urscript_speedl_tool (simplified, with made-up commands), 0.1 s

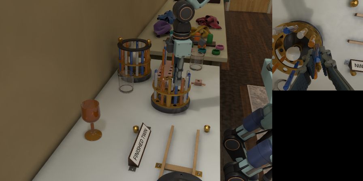R 168 509 949, 0 100 1, 15 1 -99, 12. Base. Camera 669, 0 51 86, 100 0 0

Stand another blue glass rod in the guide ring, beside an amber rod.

speedl(in_tool([-0.001, 0.000, 0.051, 0.00, 0.00, 0.00]), a=5)
rq_move(255)
set_base([0.000, 0.000, 0.00])
